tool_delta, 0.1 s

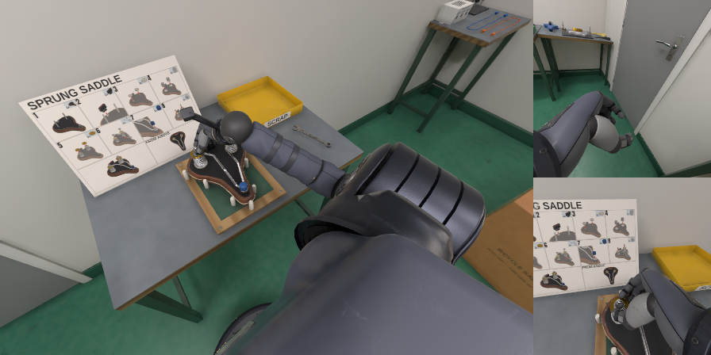R -208 492 473, -57 82 -9, -17 -1 98, 12, tips 15 28 124, 15 65 126, 6 44 74, -10 40 66, -21 39 60. L -566 487 6, -32 67 67, 90 0 43, 19, tips 15 -23 125, 15 -70 125, 7 -44 74, -10 -41 66, -21 -39 60. Base. Head -50 53. Camera 1417, 0 80 59, 100 0 0

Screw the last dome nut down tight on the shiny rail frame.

R500499500500500499501t500500500i500500500m500500500r500500500l500500500 L500500500500500500501t500499500i499500500m500500500l500500500 B500500500 E501500
